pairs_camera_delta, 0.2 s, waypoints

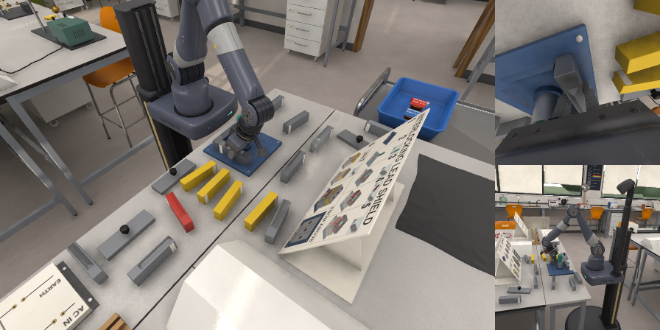R -43 -42 889, -31 45 84, -61 58 -54, 25. Base. Camera 644, -3 -70 -72

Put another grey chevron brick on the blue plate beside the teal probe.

position x=+0 y=+0 z=+0 rotation rx=+0.3 ry=+0.3 rz=+0.3 grip=+16 | base forward=+0 left=+0 turn_left=+0.0
